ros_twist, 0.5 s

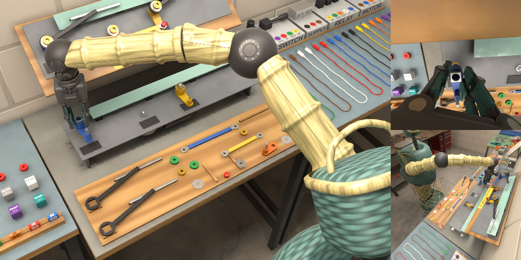R 884 116 155, 0 -1 -100, -42 -91 1, 30. Camera -17 416 1120, 51 -42 -75, -61 -79 3

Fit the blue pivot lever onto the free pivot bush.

twist: {linear: {x: 0.001, y: 0.000, z: -0.033}, angular: {x: 0.00, y: 0.00, z: 0.00}}
gripper: {position: 0.000}
